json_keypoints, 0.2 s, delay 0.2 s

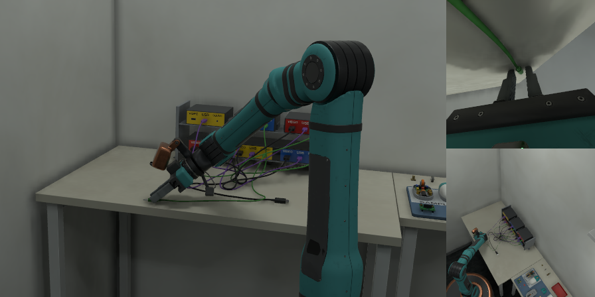R 399 501 16, -21 74 -64, -96 -27 0, 20. Camera -1082 0 565, 95 20 -25, 21 -98 4
{"arm": {"points": [424.2, 412.3, 93.1, 418.0, 505.9, 15.8, 379.9, 495.1, 15.9]}}

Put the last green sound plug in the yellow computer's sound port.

{"arm": {"points": [424.2, 412.6, 98.1, 408.5, 503.5, 20.7, 389.3, 498.0, 20.8]}}
